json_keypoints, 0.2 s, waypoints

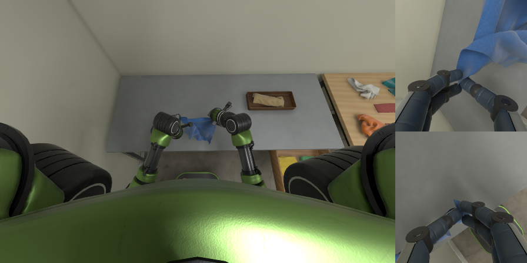R 429 -96 1102, 34 0 -94, -53 -83 -19, 0, tips 0 -7 146, 12 6 147, -12 7 147. L 424 103 1100, 71 1 -70, -68 -21 -70, 0, tips 0 7 145, 12 -6 147, -12 -5 146. Base. Head 0 69. Camera 89 0 1802, 36 0 -93, 0 -100 0
{"right": {"points": [388.3, -95.8, 1214.8, 434.0, -87.3, 1103.7, 423.3, -103.8, 1099.9], "thumb": [0.0, -6.6, 145.8], "index": [11.5, 5.8, 147.1], "middle": [-11.5, 7.5, 147.1]}, "left": {"points": [338.7, 102.6, 1184.3, 417.6, 101.3, 1093.3, 431.2, 105.6, 1107.3], "thumb": [0.0, 7.2, 145.1], "index": [11.5, -6.2, 146.8], "middle": [-11.5, -5.4, 146.5]}, "base": [0.0, 0.0, 0.000], "head": [0.000, 1.200]}

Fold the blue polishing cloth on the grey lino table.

{"right": {"points": [338.6, -95.6, 1214.9, 383.9, -87.2, 1103.7, 373.3, -103.8, 1099.9], "thumb": [0.0, 3.3, 141.0], "index": [11.5, -1.5, 143.8], "middle": [-11.5, -0.8, 143.9]}, "left": {"points": [289.5, 102.5, 1185.1, 367.5, 101.3, 1093.3, 381.4, 105.7, 1107.3], "thumb": [0.0, -1.2, 141.4], "index": [11.5, 1.0, 143.8], "middle": [-11.5, 0.9, 143.7]}, "base": [0.2, 0.0, 0.000], "head": [0.002, 1.200]}
